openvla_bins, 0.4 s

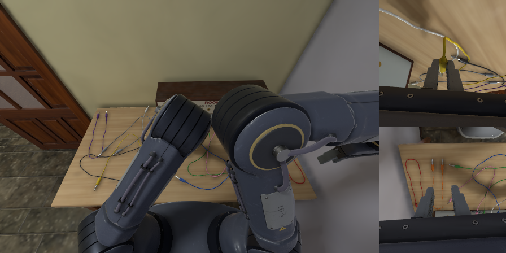R 389 89 425, -1 53 85, -99 8 -7, 29. L -135 70 799, -37 27 89, -67 59 -46, 12. Base. Head 0 52. Camera 773, 0 -61 -79

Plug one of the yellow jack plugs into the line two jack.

128 128 128 128 128 128 67 187 96 148 129 201 221 0 128 128 128 128 128
